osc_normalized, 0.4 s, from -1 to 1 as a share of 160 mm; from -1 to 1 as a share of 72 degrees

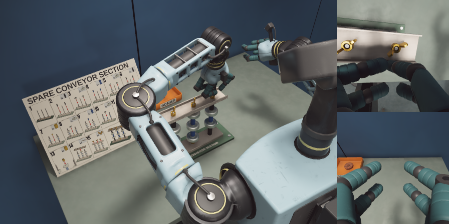R 584 -278 292, 90 7 -44, 8 -100 -1, 30, tips 19 -23 131, 19 23 131, -19 24 131, -19 -23 131. L 478 -53 260, 17 -16 -97, 16 -97 18, 0, tips 2 -3 131, 19 -13 106, -19 -13 106, -19 12 105. Base. Camera -211 439 941, 67 -31 -68, -45 -89 -4

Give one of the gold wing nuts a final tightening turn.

[0.000, 0.000, 0.000, 0.000, 0.000, 0.000, 0.47, 0.000, 0.000, 0.000, 0.000, 0.000, 0.000, 0.000, 0.000, 0.000, 0.000, 0.000, 0.000, 0.065, -0.032, 0.023, 0.086, 0.050, -0.394, 1.00, 0.000, 0.008, 0.005, 0.000, 0.000, 0.000, 0.000, 0.000, 0.000, 0.000, 0.000, 0.000, 0.000, 0.000, 0.000]
